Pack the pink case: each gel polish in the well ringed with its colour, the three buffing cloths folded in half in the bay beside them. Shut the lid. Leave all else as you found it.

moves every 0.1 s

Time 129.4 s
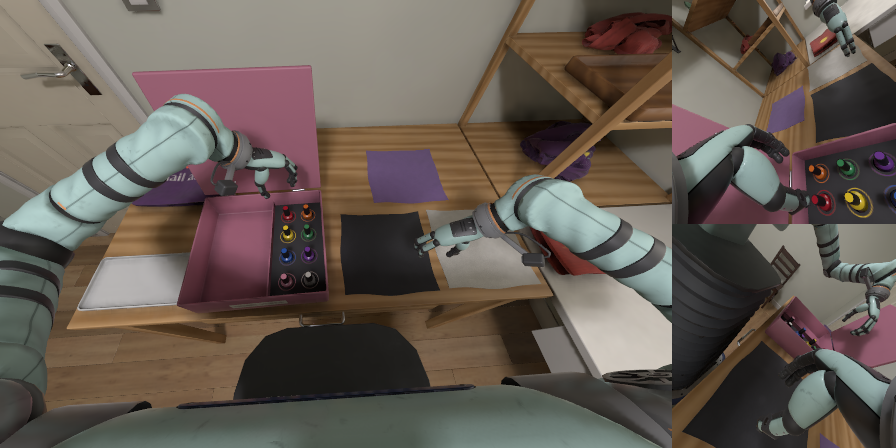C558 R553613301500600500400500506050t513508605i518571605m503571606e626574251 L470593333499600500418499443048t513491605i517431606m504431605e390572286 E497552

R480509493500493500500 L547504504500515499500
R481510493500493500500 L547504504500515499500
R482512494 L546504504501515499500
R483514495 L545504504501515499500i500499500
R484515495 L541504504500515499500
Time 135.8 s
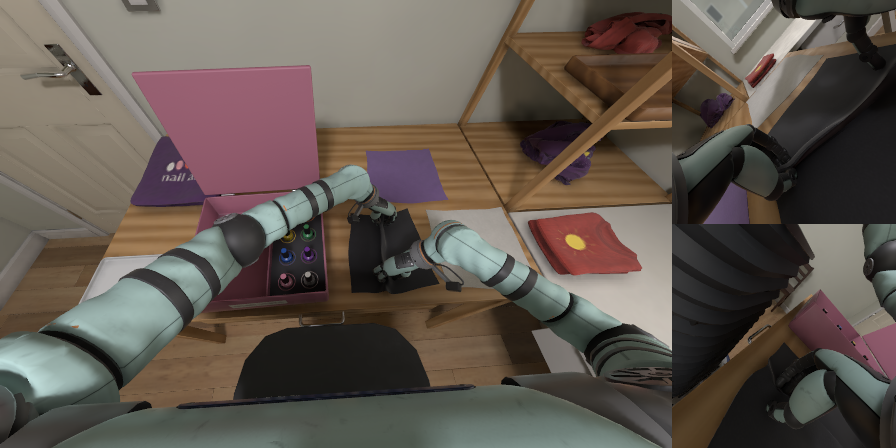C558 R534643298500600500400500497021t513524604i518556605m503558605e610599252 L533643340500600500400500497006t514466601i517450603m504445604e456585295 E497552

Rt500495501i500507502m500502502 Lt499505502i500498501m500500501
Rt500499501i500501501m500499501 Lm500500501
Rt500505500i500499500m500499500 Lt500503502
Rt501513497i500494498m500497499 Lt500503501i501498501
Rt501518495i499490497m500495498 Lt500503501
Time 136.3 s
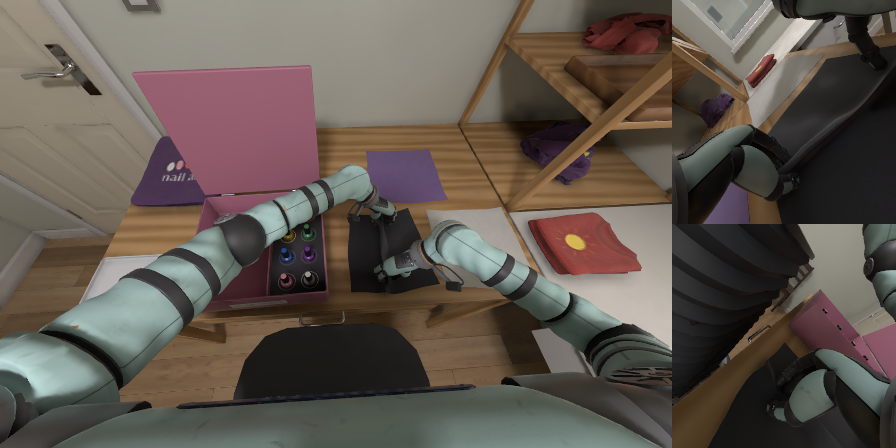C558 R534643298500600500400500497013t513529603i518554604m503556604e610599252 L533643340501600500400501497011t513471603i518448604m504445604e456585295 E497552

Rt502516494i499490497m500495498 Lt500501501i500499501m500501501
Rt502514494i500490497m500494498 Lt500496499i500503500m500502500
Rt501509496i500493498m500496499 Lt501490497i500507498m500504499
Rt501508497i500494498m500497500 Lt501490497m500504499
Rt500506498i500495499 Lt500495499i500503499
Rt501511496i499492498m500497500 Lt501490496i499507498m500505499
Rm500496499 Lt501485493i499510496m500506498
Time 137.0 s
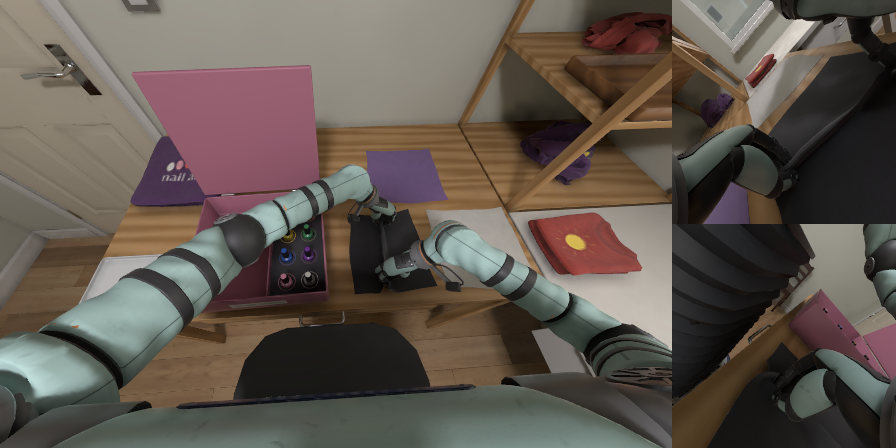C558 R534644298500600500400500497000t514538601i518549603m503550603e610599252 L533643340500600500400500497004t514467602i518452604m504448604e456585295 E497552

Rt501513494i499490496m500495498 Lt502484493i499511496m500507498
Rt501514494i500489496
hold
Rm501495499 Lt501485493i500511496m500507498
Ri500488495
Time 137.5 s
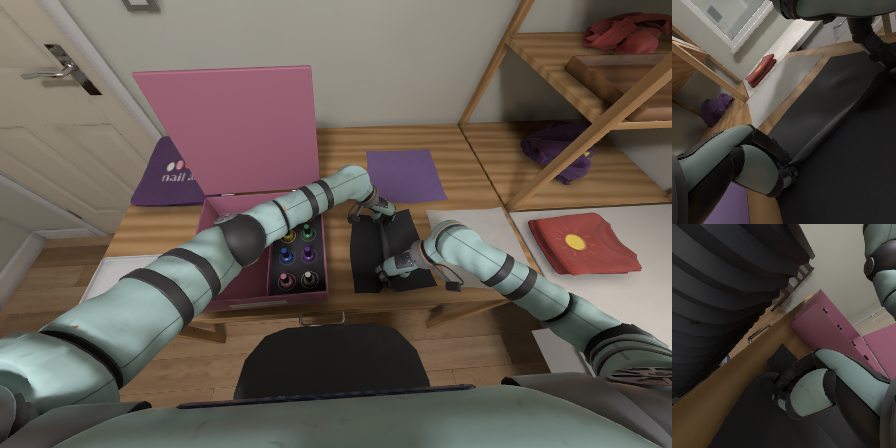C558 R534644298500600500400500497000t514538602i518549604m504549604e610599252 L533643340500600500400500497000t515464602i517453604m503450604e456585295 E497552

Rt501514493 Lt500484493
Rt501515493m500494498 Li500512495m501505498
hold
Lt500484493
Ri498487495 Lm500505498
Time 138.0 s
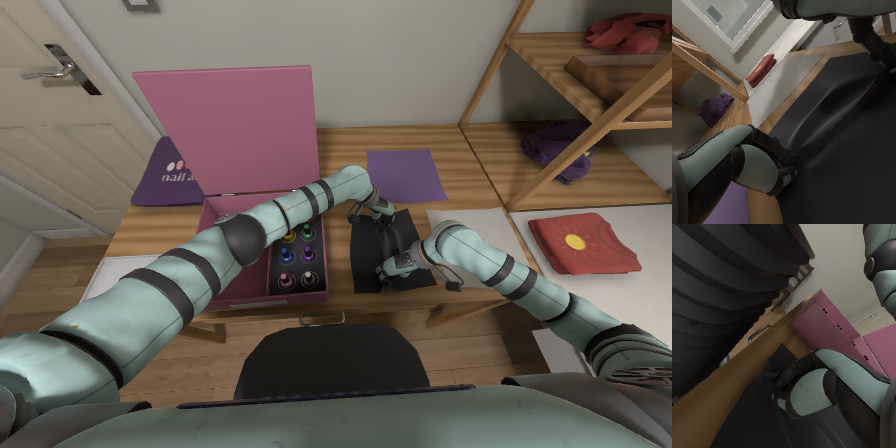C558 R534643298500600500400500497000t515538602i518549604m504548604e610599252 L533643340500600500400500497000t516463602i519453604m504452604e456585295 E497552

hold
R500498499i499487495 L499498499t500484492i497513495
R500495499t502516492 L499495499m500506498
R499492500i500486495 L499491500
R499489500e500498502 L499488500t501483492i500514494
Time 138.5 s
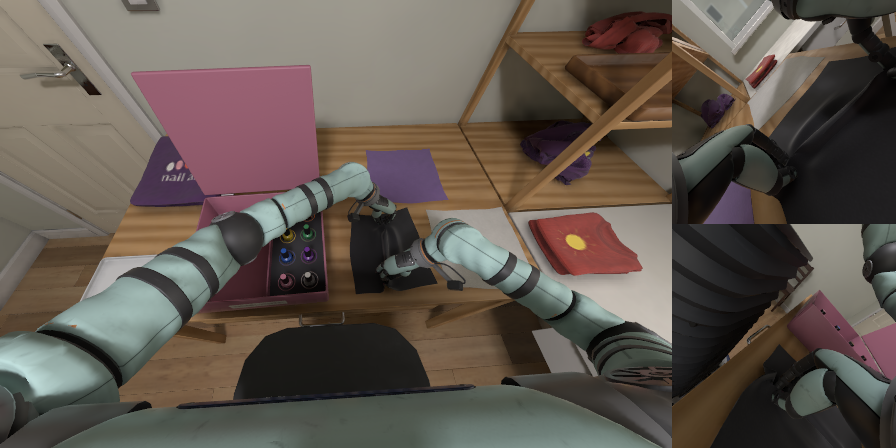C558 R534641298500600500400500497000t514538602i517549605m504547604e610598252 L533641340500600500400500497000t514463602i516453605m503454604e455584295 E497552

R498485499m500494497 L499485500
R498483499t502517492 L499482499i501515494
R499480500 L498480500
R500478501 L499478501
R499476501i501486494 L499475501m501505498
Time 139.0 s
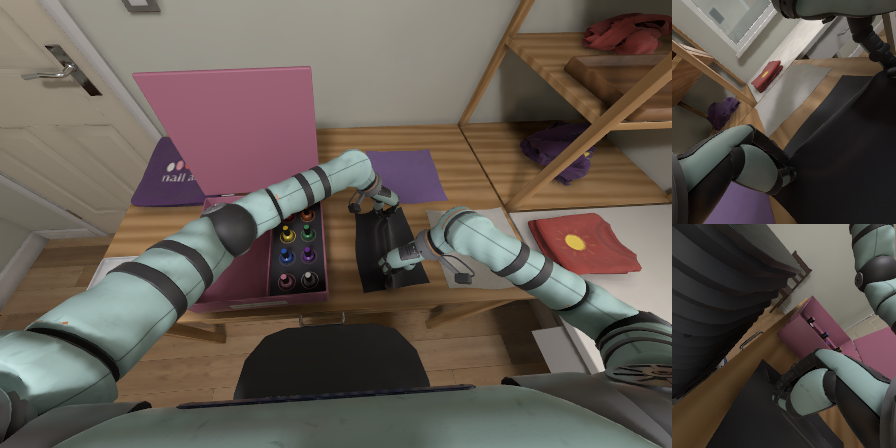C558 R534632299500600500400500497000t513538602i516549605m503547604e613594256 L533632341500600500400500497000t514463602i515453605m503454604e452581298 E497552

R499474500 L499473501
R499472500 L499472501
R499472500e504488512 L499472500t502482491
R499472501 L499472501
R499473501 L499473501
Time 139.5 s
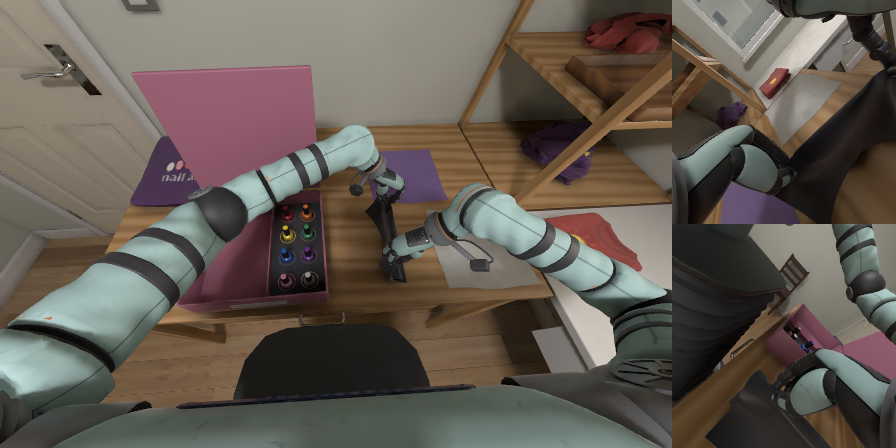C558 R534617299500600500400500497000t514538602i519548605m503547604e616586263 L533617342500600500400500497000t514463602i515453605m504454604e449575302 E497552

R499475501 L499474501
R498477500 L498476501
R499480499 L498479500
R499485499 L499484500
R499491499 L500490499
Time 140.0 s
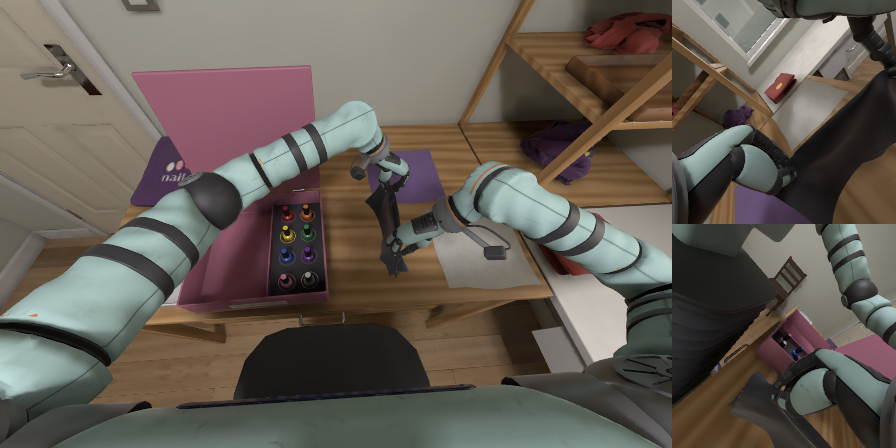C558 R534607300500600500400500497000t514538602i519548605m503547604e618579268 L533607342500600500400500497000t514463602i515453605m504454604e449569304 E497552

L499496499
hold
R499499499
hold
hold
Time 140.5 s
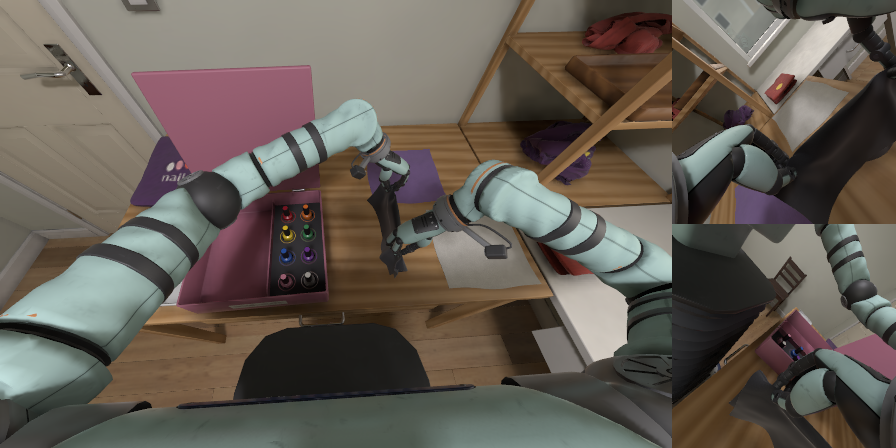C558 R534606300500600500400500497000t514538602i519548605m503547604e618578268 L532606342500600500400500497000t514463602i515453605m504454604e448569304 E497552

hold
hold
hold
hold
hold
